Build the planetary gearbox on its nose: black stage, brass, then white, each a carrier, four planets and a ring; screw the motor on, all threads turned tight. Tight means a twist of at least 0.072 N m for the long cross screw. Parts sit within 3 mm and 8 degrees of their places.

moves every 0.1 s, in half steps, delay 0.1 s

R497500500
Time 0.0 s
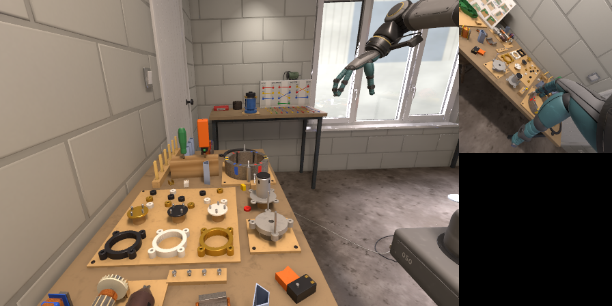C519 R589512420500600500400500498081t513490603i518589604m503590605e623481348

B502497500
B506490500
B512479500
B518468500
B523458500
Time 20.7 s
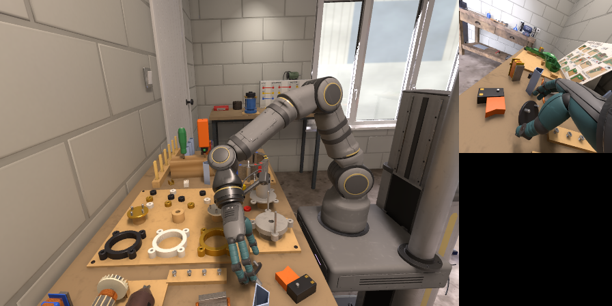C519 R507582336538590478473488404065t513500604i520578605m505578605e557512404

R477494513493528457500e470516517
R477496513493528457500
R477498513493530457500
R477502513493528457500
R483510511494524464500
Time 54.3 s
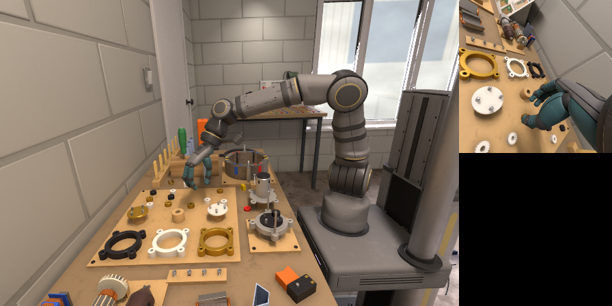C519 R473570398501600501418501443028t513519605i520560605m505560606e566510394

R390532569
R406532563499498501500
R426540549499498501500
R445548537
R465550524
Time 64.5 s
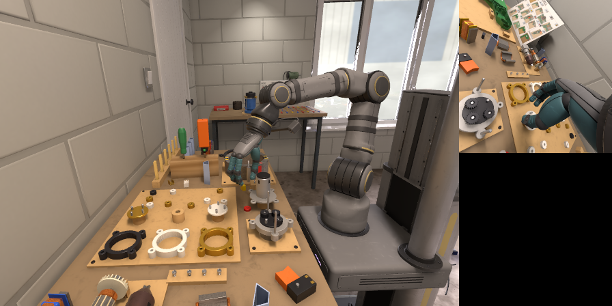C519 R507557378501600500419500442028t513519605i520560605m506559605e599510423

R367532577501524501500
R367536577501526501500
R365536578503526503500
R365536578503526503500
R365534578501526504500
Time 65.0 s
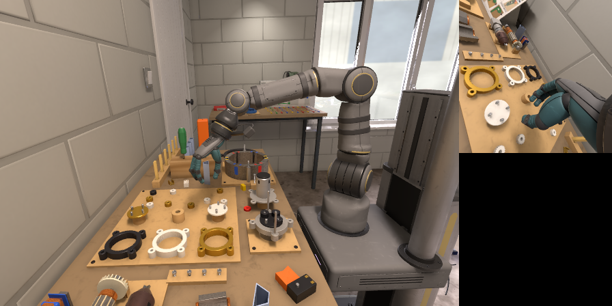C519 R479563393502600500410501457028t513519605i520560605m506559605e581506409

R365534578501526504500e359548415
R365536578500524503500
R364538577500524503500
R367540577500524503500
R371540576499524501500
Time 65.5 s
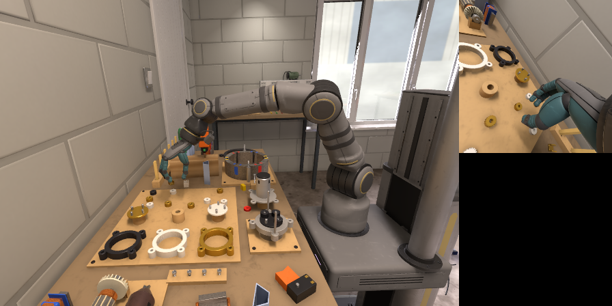C519 R454569407501600500404501473028t513519605i520560605m506559605e555514393

R383538568499522501500
R396536561499520501500
R417544549499518501500
R438552539499514501500
R462554524
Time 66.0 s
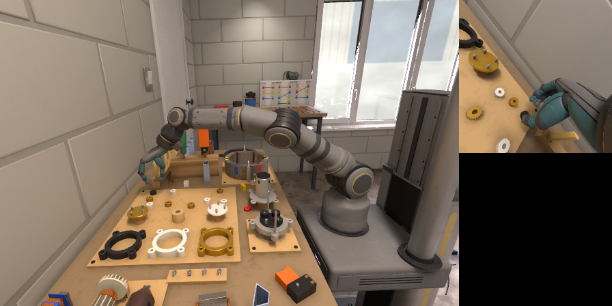C519 R433576419501600500401501486028t513519605i520560605m506559605e533532399

R480548513
R491532505
R497518503501502501500
hold
hold
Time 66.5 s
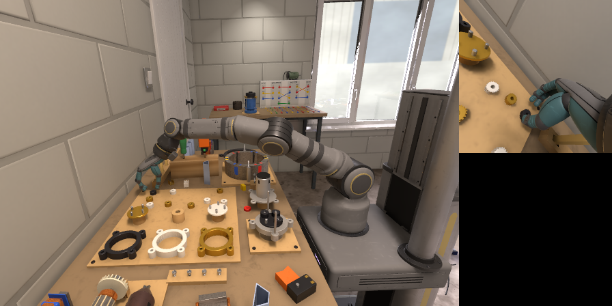C519 R429584421500600500401500489028t513519605i520560605m506559605e529538401

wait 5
R503500500
hold
hold
R500498500
hold
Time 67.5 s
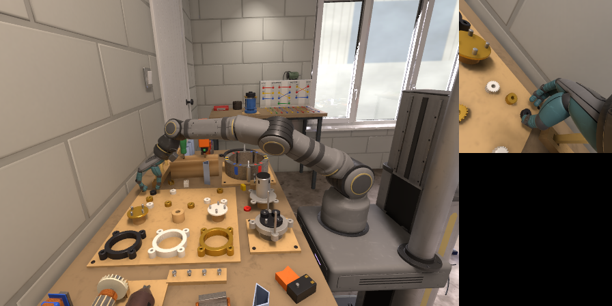C519 R430584421500600500401500489028t513519605i520560605m506559605e529538401

hold
R503504506t500502500i500498500m500498500
R505508512t500505499
R505510512t500501500
R502512509
R501518504
R500522503
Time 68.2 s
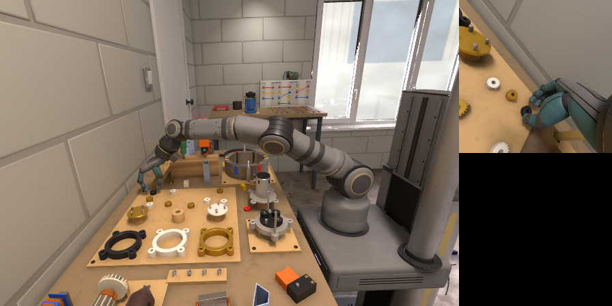C519 R430585422500600500401500489024t513521604i520558605m506558605e529537401

hold
R500510500
hold
hold
hold
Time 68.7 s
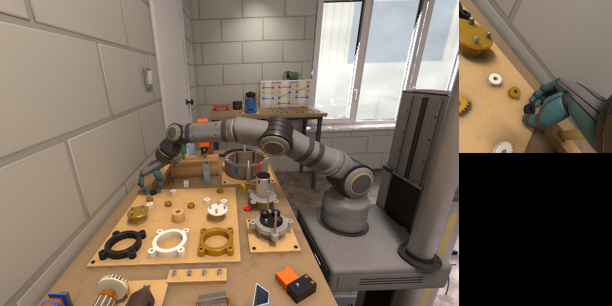C519 R430588422500600500401500489024t513521605i520558605m506558605e529538401

R501500501t500503500i500497500m500498500
Rt500505500i500495500m500495500
Ri500495500
R500500500t500505500i500495500m500495500
Rt500503500i500494500m500495500
Rt500501500i500499500m500499500
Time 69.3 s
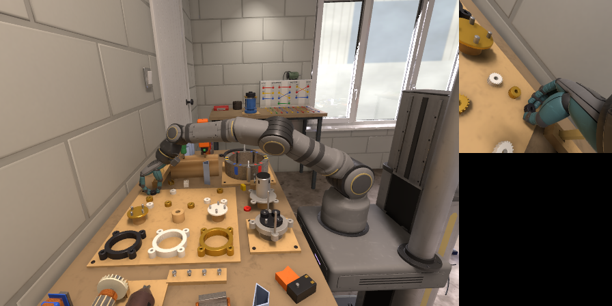C519 R430588422500600500401500489016t513525605i520553606m506553605e529538401

Rt500507498i500498499m500498499
R500498500t501513496i499496498m499497498
R503482500t501515495i499494498m499494497
R507464496500498500500
R522452485500494500500i499492498m500493498e518474487
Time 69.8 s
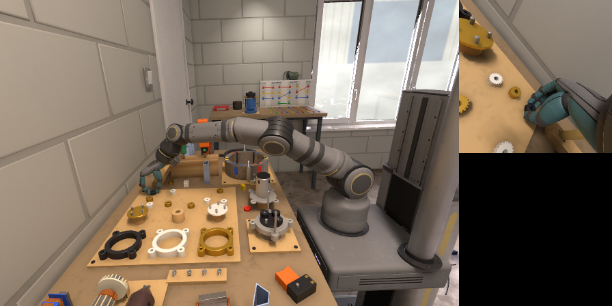C519 R430588422500600500401500489013t513526604i520552605m505552605e529538401

R541452473500488500500m500493497e532456476
R565458459500484500500e554434464
R587466444499480499500e575418460
R606472432499476499500e595410464
R618476424499474499500
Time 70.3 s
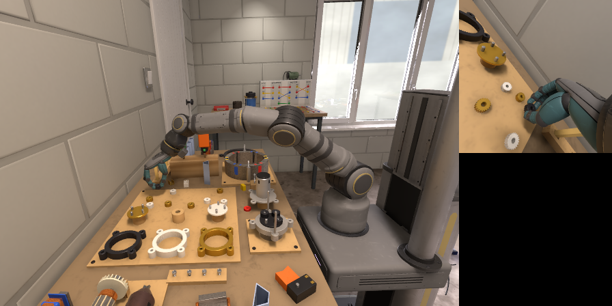C519 R438580417500600501402500482012t513527604i521551606m505552605e537528396

R625476417499472499500
R629476416499470499500
R629476416500470497500
R629476416500470497500
R629476416500470497500
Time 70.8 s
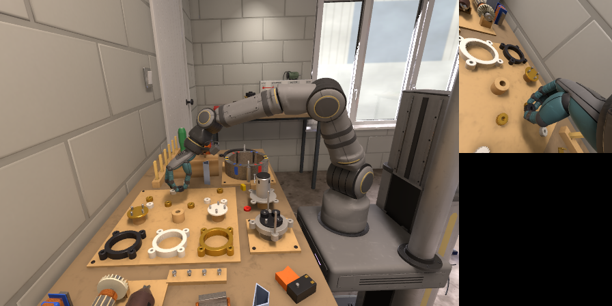C519 R462575402499600500406499465012t513527604i521551606m505552605e559512394

R629474416499470499500
R628474414499470499500
R626474416500470500500
R626472416500470500500
R625472417500472500500
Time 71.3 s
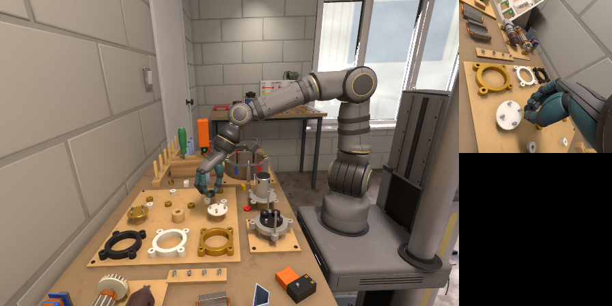C519 R486571385500600500415500447012t513527604i521551606m505552605e583506411

R619472423501472499500
R610476428501476499500
R596480439501478499500
R580486448500482500500
R564504460499486499500
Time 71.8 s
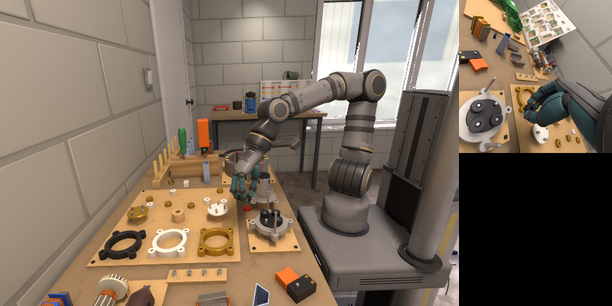C519 R507566372500600500425500434012t513527604i521551606m505552605e597509423

R546522471499488499500
R529536481
R515540489
R504532496
hold
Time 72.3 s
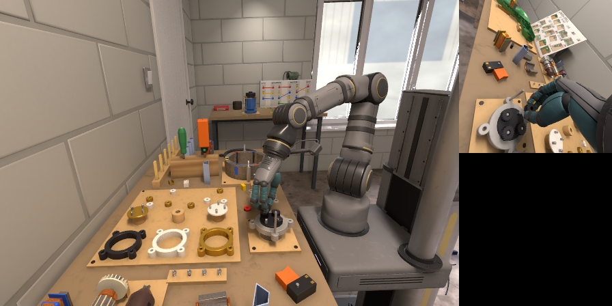C519 R518570365500600500431500428012t513527604i521551606m505552605e600511426

R499508501i498492497m500494498
hold
hold
hold
hold
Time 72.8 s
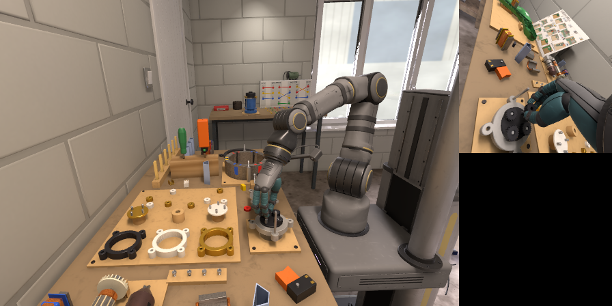C519 R518572364500600500431500428012t513527604i520551605m505552605e600511426

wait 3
R496506501
R496514501
R497520503
R497522503
R499524501
R500522500
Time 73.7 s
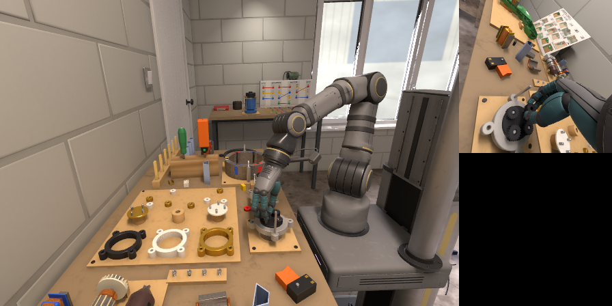C519 R518574365500600500431500428012t513527604i520551605m505552605e599510425

R500518500
hold
hold
hold
hold
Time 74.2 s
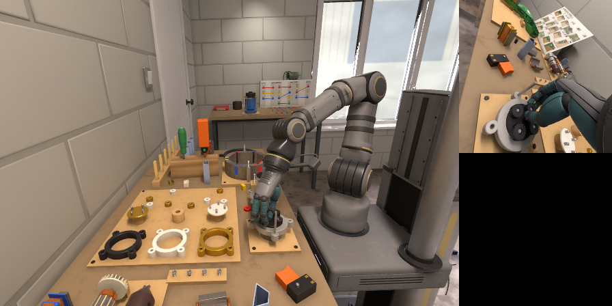C519 R518578365500600500431500428012t513527604i520551605m505552605e598510425

Rt500510497i499494498m500495498
R499502501t500503499i500498499m500498499
Rt500499500i500501500m500501500
Rt500499500m500502500
Rt500499500i500502500m500502500
R500498500t500498500i500503500m500503500
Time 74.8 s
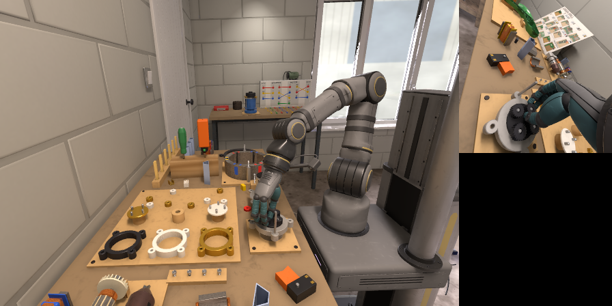C519 R518578365500600500431500428016t513524604i520552605m505553605e598510425

R499482501t500495500i500508500m500505500
R497466500t500489500i500512500m500510500
R486454499500504500500m500510500
R472452499500510500500
R452464498500514500500
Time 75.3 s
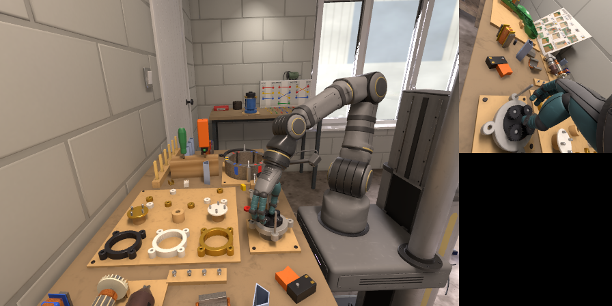C519 R518574365500600500431500428035t513516605i520563605m506563605e599510425

R434478496500518500500
R411492495500524500500
R388500494500530500500
R371506494500534500500
R360508493501536501500
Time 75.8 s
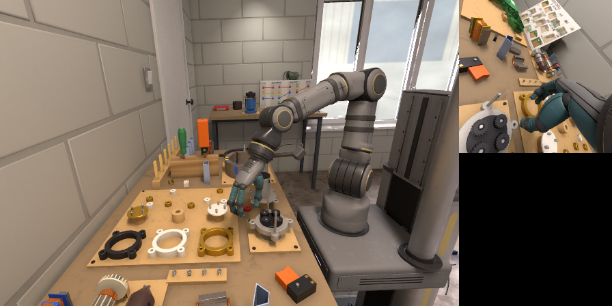C519 R505570364501600500422501437040t513513604i520565605m506566605e592507417

R355508493500538503500
R352508493500538503500
R349508493500538503500
R349510493499538501500e392540404
R350510491499538501500
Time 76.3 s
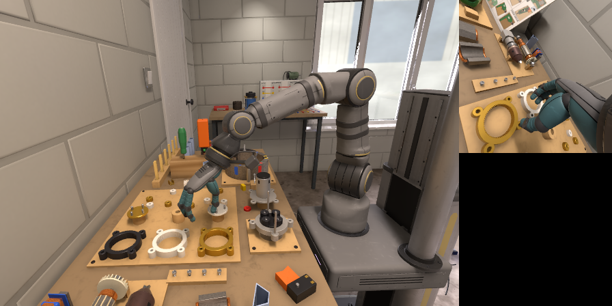C519 R478571362501600500409501458040t513513604i520565605m506566605e573507398

R352508493500538503500
R357508493501538501500
R363506493501536501500
R380508494500532503500
R397510495500528503500
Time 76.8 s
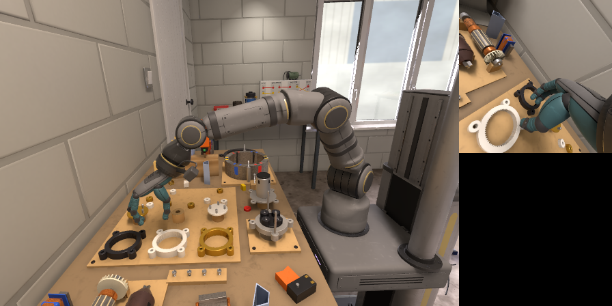C519 R450572360501600500402501482040t513513604i520565605m506566605e552520383

R420524495499522501500
R439536496499518501500
R462544500
R480542499
R491530502
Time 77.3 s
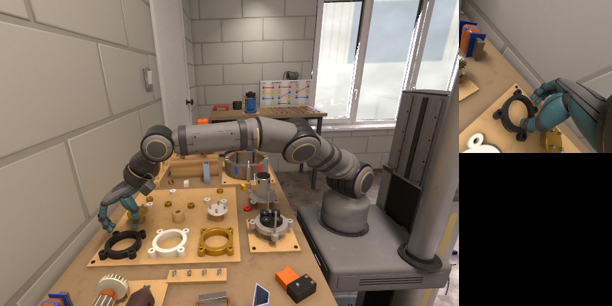C519 R435576359501600500400501496040t513513604i520565605m506566605e537536379

hold
hold
hold
hold
hold
hold
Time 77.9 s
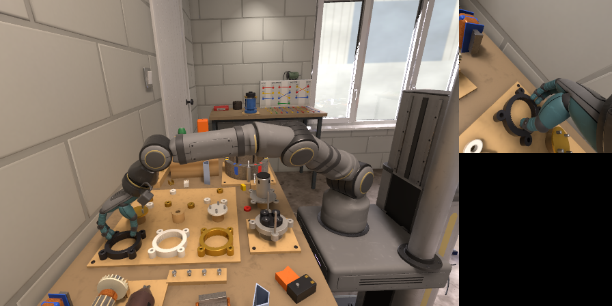C519 R433581359500600500400500498040t513513604i520565605m506566605e536537379

R501498501
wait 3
R500502503t500498500i500503500m500502500
R500504503t500492500i500508500m500508500
R500506503t500487500i500513500m500513500
R499508501t500483500i500516500m500516500
R499508501t500483499i499514500m500517500
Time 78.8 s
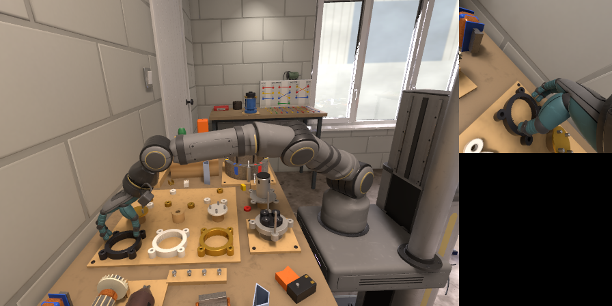C519 R433582359500600500400500498054t513506605i520573606m506573605e536537379

R499508501
R500508503i500506499
R500508503
R501508501
R500508500
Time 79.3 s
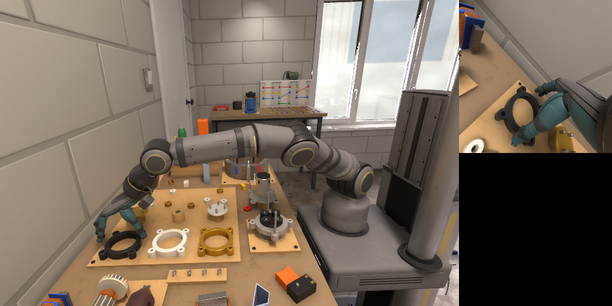C519 R433584359500600500400500498081t513490603i520588605m506590605e536537379

R500512500
R499516501
R500518503
R500516503
R501512501
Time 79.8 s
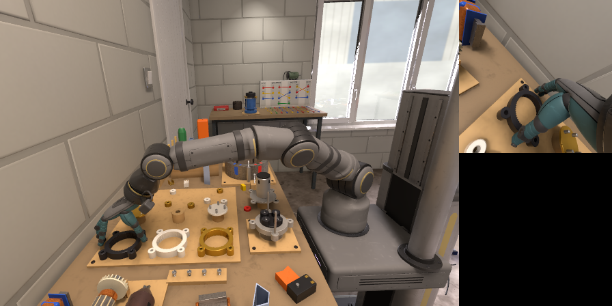C519 R433586359500600500400500498081t513490603i520588605m506590605e536537378

hold
hold
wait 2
Rt500509501i500495501m500495500
Ri500495501
R500500503t500508501i500498500
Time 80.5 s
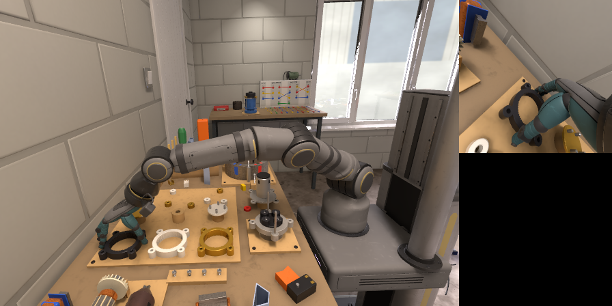C519 R433588359500600500400500498081t513492604i520586605m506589605e536537378

Rt500501501i500503499m500495500
Rm500495500
Rm500495500
Rt500507501i500499500m500499500
R500498500t500517502i500495501m500495500
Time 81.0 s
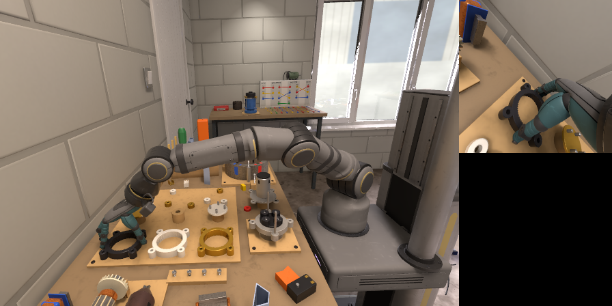C519 R433588359500600500400500498079t513493604i520586605m506582605e536537378

R501480501t501527502i499490502m500489500
R507462502500498500500t501528501i499489502m500487500
R525446504500492500500
R548438508500486500500
R577440510500478500500
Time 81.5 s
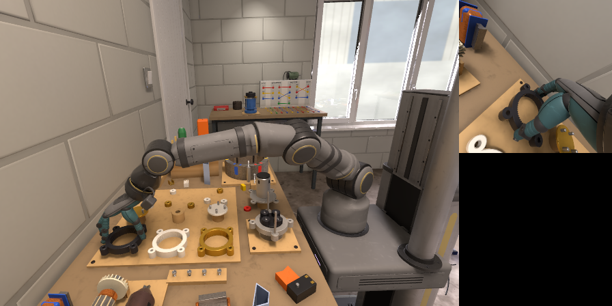C519 R435583359500600500400500496074t513496605i520583606m505582606e537536379

R603446511500472500500
R624450513500468500500
R638452514500466500500
R645454516500464500500
R648452516500462497500
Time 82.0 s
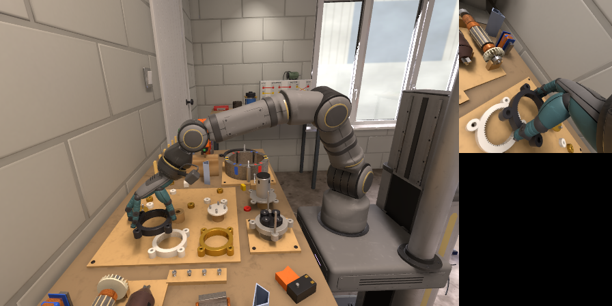C519 R453574361499600500402499480074t513496605i520583606m505582606e554517385

R648452516500462497500
R648452516500462497500
R648452516500462497500
R647452517501462499500
R647452517501464499500e606502612
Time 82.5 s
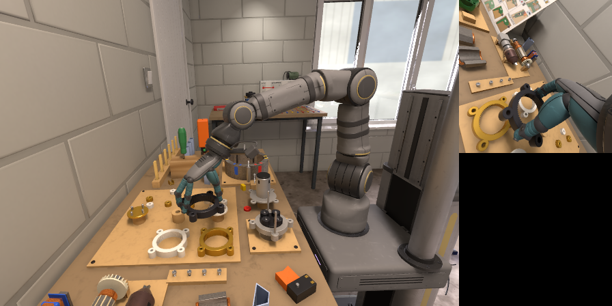C519 R481565364500600500410500456074t513496605i520583606m505582606e577506402

R645452516500464500500
R635456517499466499500
R623460515500468497500
R603466514500474497500
R586474510501478499500
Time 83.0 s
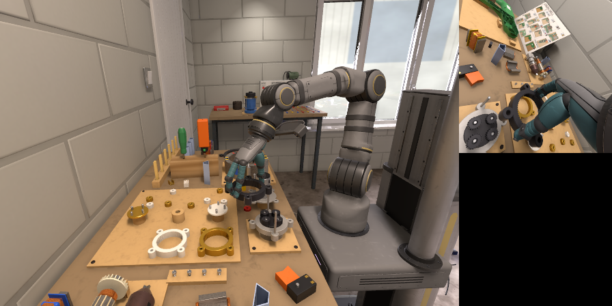C519 R508557367499600500423499436074t513496605i520583606m505582606e596509422

R566494510501484499500
R551514508500488497500
R531530504499492499500
R515534502
R504528502
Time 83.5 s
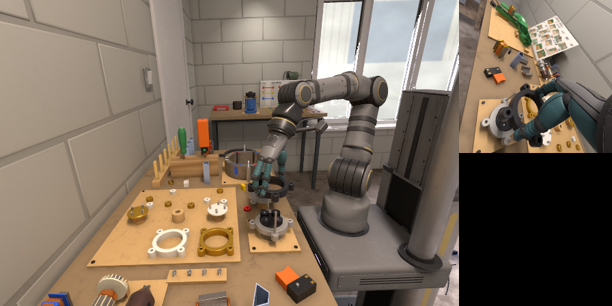C519 R521557368500600500431500428074t513496605i520583606m505582606e604514430

R501516501
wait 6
R497498500
hold
hold
hold
R497502500
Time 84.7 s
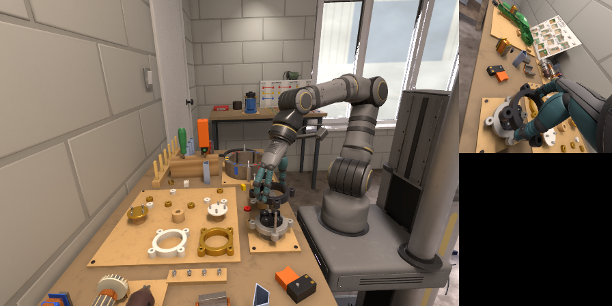C519 R522561368500600500431500427074t513496605i520583606m505582606e604514431

R499508499499502499500
R499514499
R499518499496502498500
R497522500
R499528501
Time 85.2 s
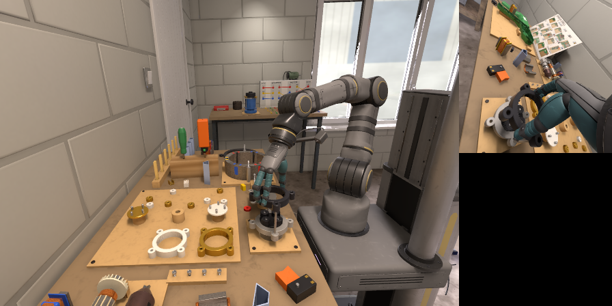C519 R522563368501600499431499428074t513496605i520583606m505582606e604514431

R499536501
R499544501
R499550501
R499552501t500527501
R499548501
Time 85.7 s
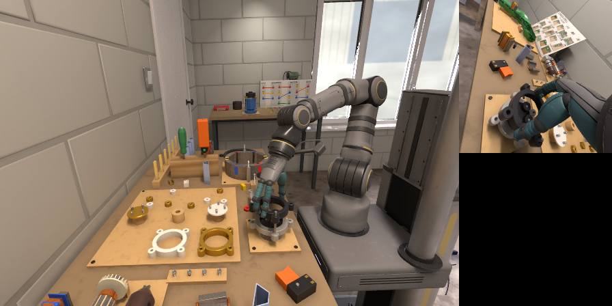C519 R522571368501600498431499428074t513496605i520583606m505582606e603514431

R499540501
R499526501
R499514501
hold
hold
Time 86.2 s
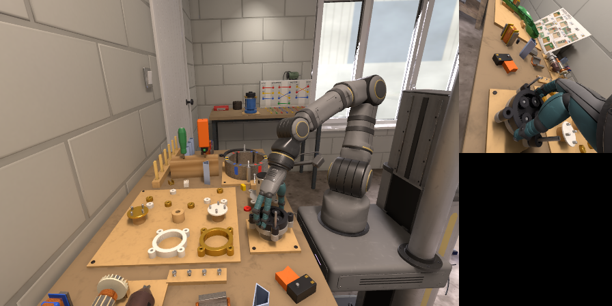C519 R522578368501600498431499428074t513496605i520583606m505582606e602513430

hold
Rt499520502i499493502m500491500
Rt500507501i500498501m500497500
Rt500499500i500501500m500501500
Rt500499500i500501500m500501500
Rt500499500i500501500m500502500
R500500500t500499500m500502500
Rt500498499m500503500
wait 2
R499500501t500499500
